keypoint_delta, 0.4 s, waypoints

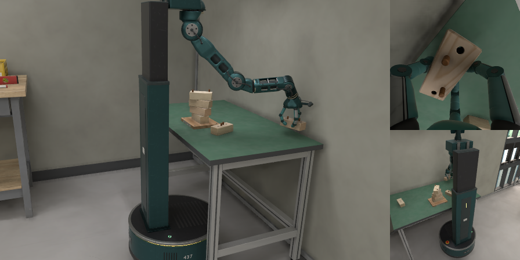R 542 531 1855, 0 100 0, -77 0 -64, 55, tips 0 -53 152, 24 14 149, -24 14 149. Base. Camera 598, 1 30 95, 100 -3 0

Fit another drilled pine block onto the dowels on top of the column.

R475382507480499504523501504t500531493i482489491m518490491 B500500500
